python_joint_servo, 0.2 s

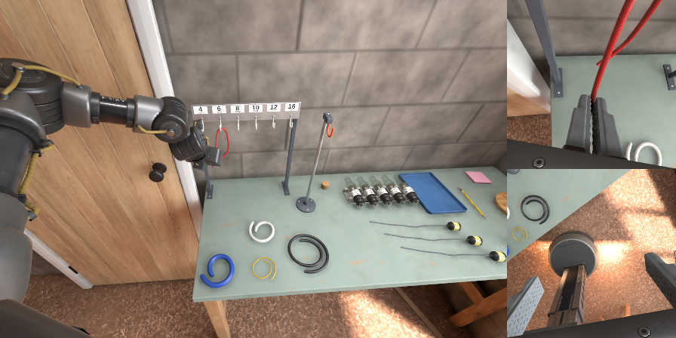R joints 157 -6 142 76 84 71 -131, 487 -313 1501, 0 0 -100, 0 -100 0, 110. L joints 105 43 -122 104 -49 -28 -29, 646 336 1107, 60 6 -79, 10 -99 0, 5. Torso joints 890. Base. Head 18 41. Camera 130 26 1593, 72 23 -66, 30 -95 0
right.servo_j([2.733, -0.100, 2.471, 1.334, 1.467, 1.245, -2.286])
right.gripper.move(0.110)
left.servo_j([1.834, 0.755, -2.129, 1.813, -0.862, -0.488, -0.505])
left.gripper.move(0.005)
torso.move(0.890)
base.move(0.000, 0.000, 0.000)
head.move(0.308, 0.721)

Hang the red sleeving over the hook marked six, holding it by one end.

left.gripper.move(0.006)
